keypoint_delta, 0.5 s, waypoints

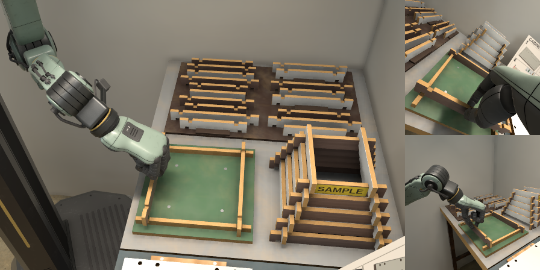R -129 754 602, 5 100 -1, 97 -5 -24, 0, tips 20 45 149, 22 68 150, 8 54 76, -14 52 67. Base. Camera 818, -2 73 69, 100 2 0

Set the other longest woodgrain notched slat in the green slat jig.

R500518500500501500500501500t502511497i501490497m500499501r500499501
